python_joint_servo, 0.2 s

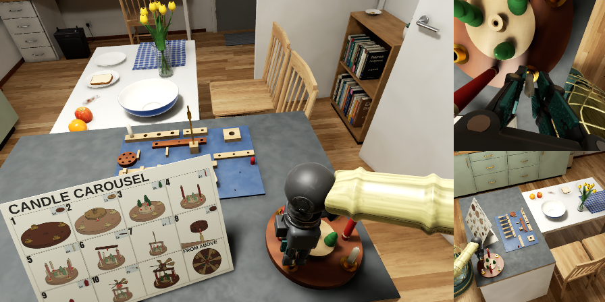R joints 124 80 36 138 79 72 -28, 456 -366 84, 0 0 -100, -100 8 0, 20. Torso joints 742. Base. Camera 158 -214 698, 73 -3 -69, -8 -100 -4
arm.servo_j([2.170, 1.390, 0.624, 2.409, 1.374, 1.259, -0.491])
arm.gripper.move(0.020)
torso.move(0.742)
base.move(0.000, 0.000, 0.000)

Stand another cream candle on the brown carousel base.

arm.gripper.move(0.027)
